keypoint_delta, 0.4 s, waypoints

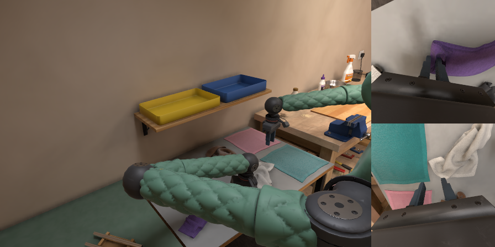R 416 686 1147, 0 100 0, -71 0 -71, 40. L 206 838 884, -14 99 0, -99 -14 -2, 13. Camera 856, -3 43 90, 100 6 0

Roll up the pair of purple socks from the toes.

R500500500500500500500500500 L490504499517502500500498500
